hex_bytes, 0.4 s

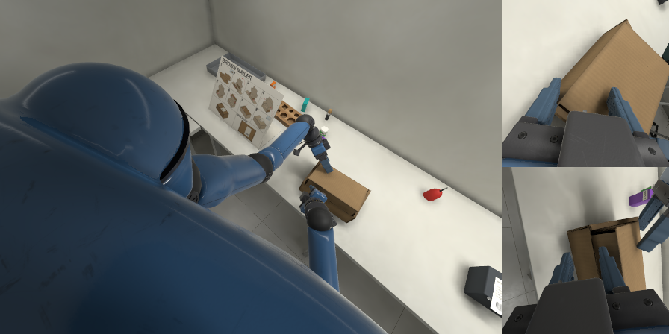R 241 746 304, 15 72 68, 51 -64 57, 40. L 341 745 438, 56 70 -45, -14 -46 -88, 71. Base. Camera 841, 0 87 50, 100 0 0

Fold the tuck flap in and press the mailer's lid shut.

7CFA9574598D73C88ECA67ED8018038367C985A3E6800800800
